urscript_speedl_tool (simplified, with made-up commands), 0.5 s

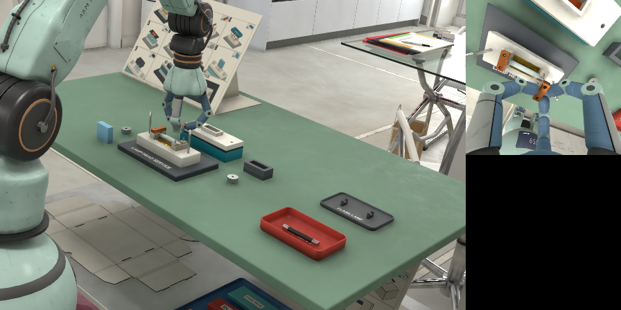R -55 561 1407, 0 100 0, 71 0 -70, 15, tips 0 -17 132, 12 8 131, -12 8 131. Base. Camera 629, 4 40 92, 99 -10 0

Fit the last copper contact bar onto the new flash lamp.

speedl(in_tool([0.001, -0.003, 0.031, 0.00, 0.00, 0.00]), a=5)
rq_move(254)
set_thumb([0.000, 0.000, 0.000])
set_index([0.000, 0.000, 0.000])
set_middle([0.000, 0.000, 0.000])
set_base([0.000, 0.000, 0.000])
